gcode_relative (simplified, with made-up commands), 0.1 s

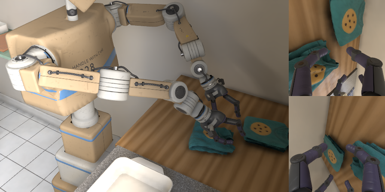R 676 -11 1002, 76 25 -60, -58 -16 -80, 39, tips 0 -29 145, 0 27 146. L 637 118 990, 67 -7 -74, 73 -9 67, 40, tips 0 29 146, 0 -28 147. Base. Camera 693 -826 1720, -34 74 -58, 91 42 0

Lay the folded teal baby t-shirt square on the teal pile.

T1 G91 G1 X-3.1 Y-1.3 Z-0.1 A-3.2 B-1.0 C2.0 S22.9
T2 G91 G1 X-1.8 Y1.5 Z-0.2 A3.0 B-0.6 C-2.4 S43.0
